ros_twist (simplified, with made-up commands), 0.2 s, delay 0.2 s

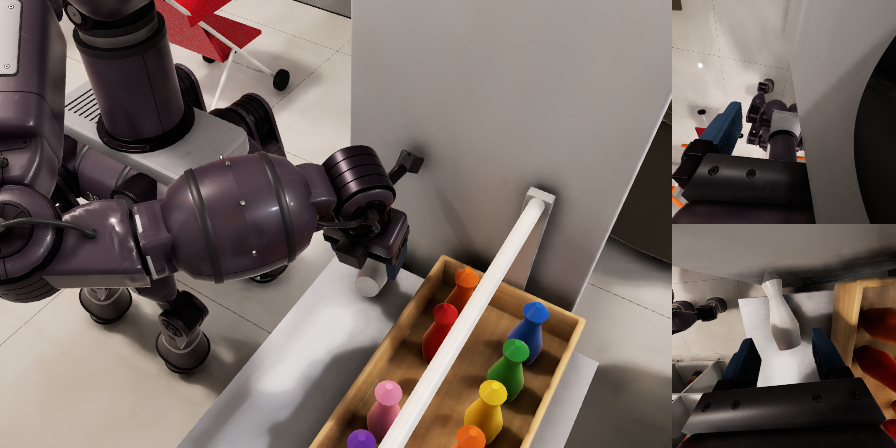R 665 -180 77, -3 27 -96, 100 9 0, 64. L 523 86 298, 0 0 -100, 0 -100 0, 94. Camera 927 -657 731, -37 56 -74, 84 54 -1

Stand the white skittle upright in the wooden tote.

right_twist: {linear: {x: -0.005, y: 0.025, z: -0.092}, angular: {x: -0.01, y: -0.01, z: 0.02}}
right_gripper: {position: 0.064}
left_twist: {linear: {x: 0.000, y: 0.000, z: 0.000}, angular: {x: 0.00, y: 0.00, z: 0.00}}
left_gripper: {position: 0.094}
